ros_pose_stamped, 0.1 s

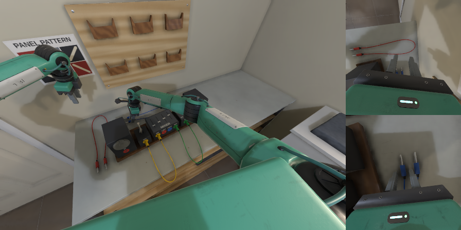R 698 110 25, -7 33 -94, 98 19 -1, 32. L 699 321 255, 11 20 -97, 99 -11 9, 32. Base. Camera 133 -20 635, 64 -19 -75, -28 -96 0
right_pose: {position: {x: 0.6975, y: 0.1098, z: 0.0252}, orientation: {x: -0.626, y: -0.761, z: -0.107, w: 0.136}}
right_gripper: {position: 0.0324}
left_pose: {position: {x: 0.6990, y: 0.3214, z: 0.2553}, orientation: {x: -0.736, y: -0.667, z: -0.108, w: 0.035}}
left_gripper: {position: 0.0316}
base: {forward: 0.0000, left: 0.0000, turn_left: 0.000}

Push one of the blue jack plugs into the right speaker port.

right_pose: {position: {x: 0.6977, y: 0.1122, z: 0.0211}, orientation: {x: -0.626, y: -0.761, z: -0.107, w: 0.136}}
left_pose: {position: {x: 0.6990, y: 0.3213, z: 0.2554}, orientation: {x: -0.736, y: -0.667, z: -0.108, w: 0.036}}
base: {forward: -0.0001, left: -0.0002, turn_left: 0.000}
